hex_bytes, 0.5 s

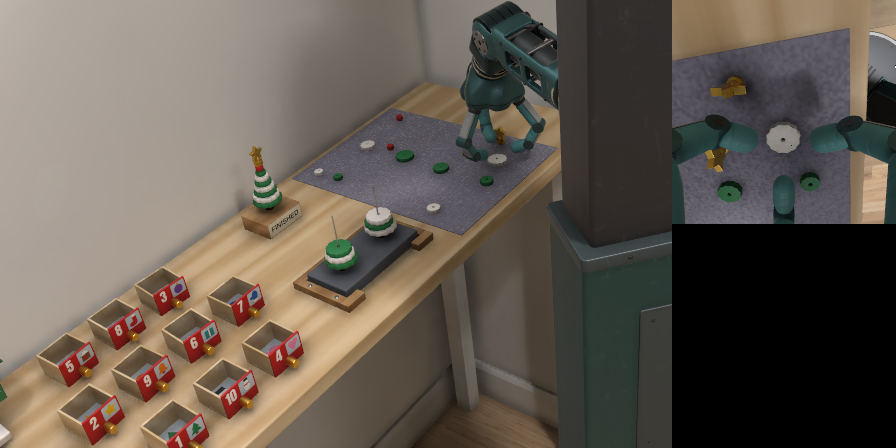R 136 718 1215, 0 100 0, 15 0 -99, 45, tips 0 -31 136, 27 15 136, -27 15 136. Base. Camera 1592, -10 55 83, 99 17 0

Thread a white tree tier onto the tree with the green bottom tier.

8018128E2800800800C3C8008477FE7C37E780183C7DA802800800800
